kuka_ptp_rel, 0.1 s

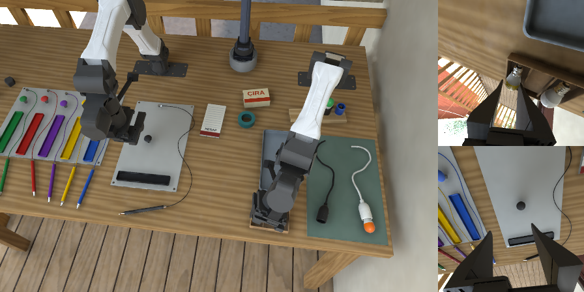R joints 0 26 75 81 90 1, 397 -296 110, -2 0 -100, 1 100 0, 75. L joints 17 52 55 41 78 17, 594 92 22, 44 -34 -83, 13 94 -32, 30. Camera 913 58 897, -51 -9 -85, -13 99 -3

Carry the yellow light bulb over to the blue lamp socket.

L: PTP_REL {A1 -0.02, A2 0.00, A3 0.00, A4 0.05, A5 -0.10, A6 0.00}
L: GRIP(25.0)
